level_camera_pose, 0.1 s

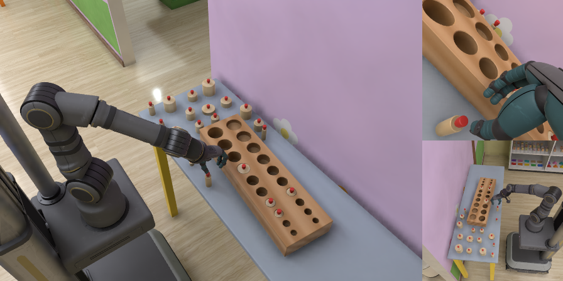R -27 849 670, 1 100 0, 86 -1 52, 33, tips 12 17 105, 20 62 106, 6 62 106. Base. Camera 939, -3 74 68, 100 4 0
R493712418501600500586499552033t500500500i500500500m500500500 B500500500

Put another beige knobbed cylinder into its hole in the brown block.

R489714417501600500583499556033
